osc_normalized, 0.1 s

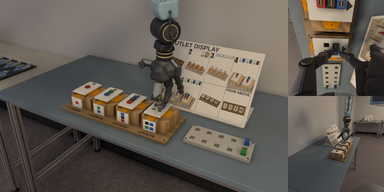R 584 -252 104, 6 2 -100, 97 22 6, 22, tips 0 -24 175, 30 108 170, 0 21 178, -30 106 171. Camera -120 -791 577, 66 60 -46, 68 -74 1

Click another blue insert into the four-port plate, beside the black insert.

[0.000, 0.000, 0.000, 0.000, 0.000, 0.000, 0.69, 0.000, 0.000, 0.000, 0.000, 0.017, -0.017, 0.000, 0.000, 0.000, 0.000, 0.040, -0.030]
